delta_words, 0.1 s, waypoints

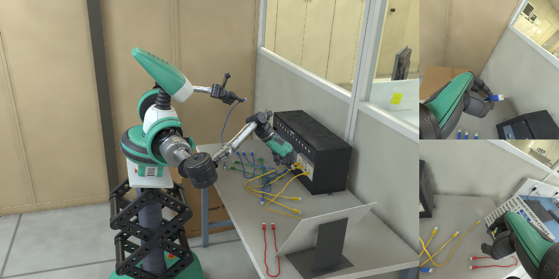R 295 728 1384, 9 98 18, 90 0 -44, 14, tips 15 26 124, 15 67 125, 7 44 74, -10 40 66, -21 39 59. L 176 701 2105, 85 49 19, 28 -12 -95, 1, tips 13 -36 123, 16 -58 125, 7 -45 63, -10 -42 56, -22 -42 51. Base. Camera 1776, 0 41 91, 100 0 0

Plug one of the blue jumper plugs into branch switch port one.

R right 1 near 1 open 1t500500501i500501501m500499499r500500500l500500499 L right 30 down 40 near 10 tipnear 1 ccw 2 tipleft 6 close 1t505480492i504521491m500500500r500500500l501501500 B500501500
